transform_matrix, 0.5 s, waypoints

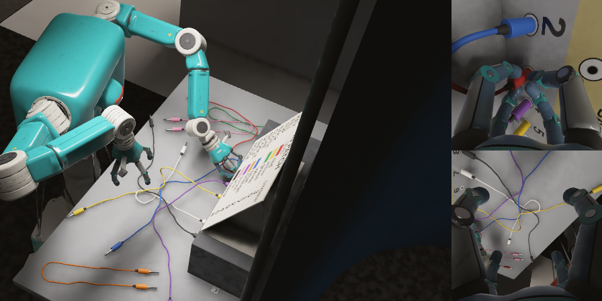R 304 -310 282, 16 10 -98, -82 57 -8, 111, tips 0 -62 123, 61 0 124, 0 62 123, -61 0 124. L 600 -45 59, 76 -19 -62, 60 58 56, 14, tips 0 11 118, 18 0 122, 0 -16 122, -6 0 116. Base. Camera 590 -1265 1513, -2 67 -74, 98 18 13
right matrix: -0.547 -0.821 0.164 0.304 -0.818 0.566 0.105 -0.310 -0.179 -0.076 -0.981 0.282; gripper: 0.111; thumb: 0.000 -0.062 0.123; index: 0.061 0.000 0.124; middle: 0.000 0.062 0.123; ring: -0.061 0.000 0.124
left matrix: -0.257 0.595 0.762 0.600 0.793 0.581 -0.186 -0.045 -0.553 0.556 -0.621 0.059; gripper: 0.014; thumb: 0.000 0.011 0.118; index: 0.018 0.000 0.122; middle: 0.000 -0.016 0.122; ring: -0.006 0.000 0.116
base: 0.000 0.000 0.000

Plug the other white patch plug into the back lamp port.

right matrix: -0.150 -0.979 0.135 0.328 -0.927 0.187 0.326 -0.222 -0.345 -0.076 -0.936 0.233; gripper: 0.079; thumb: 0.000 -0.050 0.123; index: 0.039 0.000 0.123; middle: 0.000 0.040 0.123; ring: -0.040 0.000 0.123
left matrix: -0.257 0.593 0.763 0.541 0.792 0.581 -0.185 -0.009 -0.553 0.557 -0.619 0.101; gripper: 0.040; thumb: 0.000 0.026 0.123; index: 0.027 0.000 0.123; middle: 0.000 -0.027 0.123; ring: -0.027 0.000 0.123
base: 0.000 0.000 0.001
